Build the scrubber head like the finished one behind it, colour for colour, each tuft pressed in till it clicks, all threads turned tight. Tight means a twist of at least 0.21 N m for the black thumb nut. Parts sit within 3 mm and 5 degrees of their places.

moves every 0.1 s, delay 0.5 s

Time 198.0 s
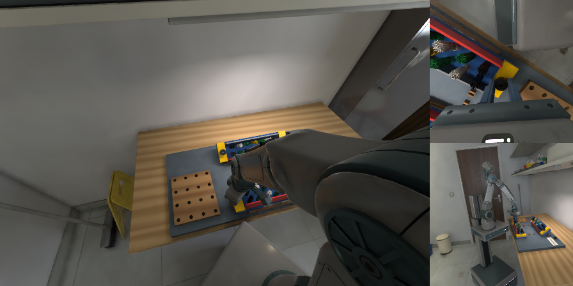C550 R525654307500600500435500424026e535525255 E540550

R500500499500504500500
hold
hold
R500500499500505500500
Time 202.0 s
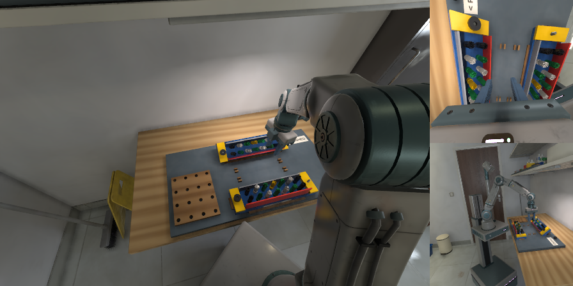C550 R569634358499600499562500422041e548534281 E540550

R538509544501455500500
R537515542501458500500
R535522541500462499500
R528530533500467500500
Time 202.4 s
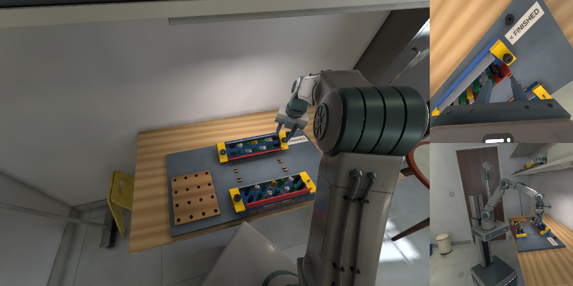C550 R584634376500600499598500480041e558544295 E540550

R520534524501471500500
R511529513501481500500
R504520507
R501511503
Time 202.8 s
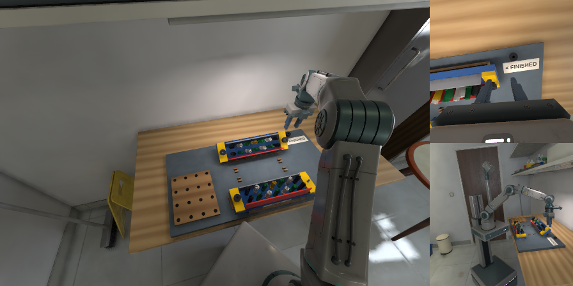C550 R599641392500600499594500535041e571561309 E540550

hold
hold
R500500499500499500500
hold
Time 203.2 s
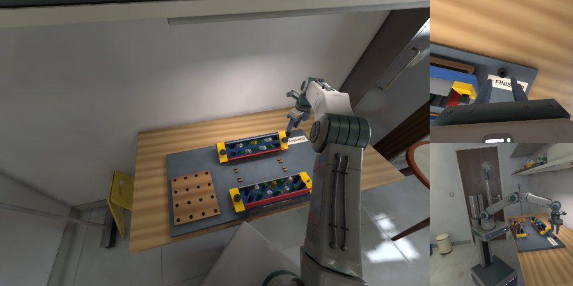C550 R603651397500600499584501555041e577574315 E540550

hold
R499506501
R499513502
R499521502
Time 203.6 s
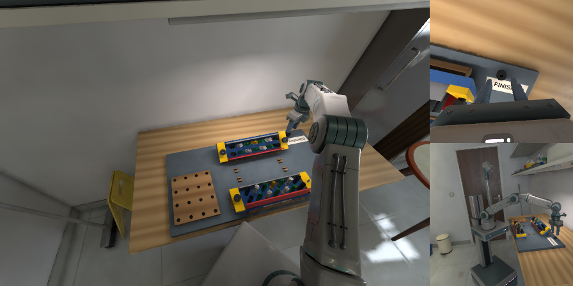C550 R603653397500600500583500555041e577574315 E540550

R500523501
R500520500
R500515500
R500507500
